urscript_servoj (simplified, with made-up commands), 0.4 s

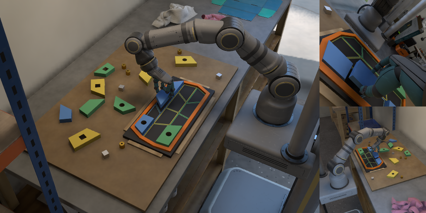R joints -21 44 1 64 13 107 -158, 429 179 915, 0 0 -100, -100 -1 0, 24, tips 14 14 105, 13 64 105, 5 38 53. Torso joints 480. Base. Camera -42 1063 1798, 35 -63 -69, -87 -49 1
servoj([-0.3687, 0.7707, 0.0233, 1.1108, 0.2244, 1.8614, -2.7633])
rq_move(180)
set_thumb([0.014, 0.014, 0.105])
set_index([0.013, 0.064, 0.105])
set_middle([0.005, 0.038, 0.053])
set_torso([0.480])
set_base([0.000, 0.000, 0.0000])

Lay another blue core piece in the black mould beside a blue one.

servoj([-0.3625, 0.7898, 0.0289, 1.1366, 0.2177, 1.8217, -2.7904])
rq_move(228)
set_thumb([0.015, 0.025, 0.103])
set_index([0.014, 0.053, 0.103])
